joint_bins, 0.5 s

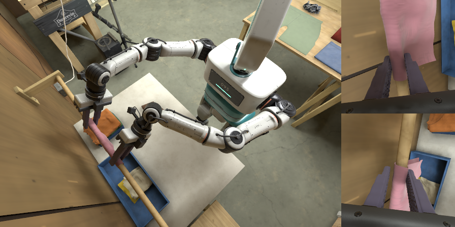R joints 113 19 -88 39 86 -82 -71, 729 -234 465, 55 2 -84, -84 -2 -55, 32. L joints 104 -5 -78 51 48 -78 -32, 725 -31 458, 81 2 -59, -59 -2 -81, 25. Torso joints 398. Base. Camera 611 214 1152, -24 -35 -91, -78 62 -4

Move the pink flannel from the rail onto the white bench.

128 126 128 124 128 127 125 42 128 128 128 128 128 128 128 41 128 128 128 128
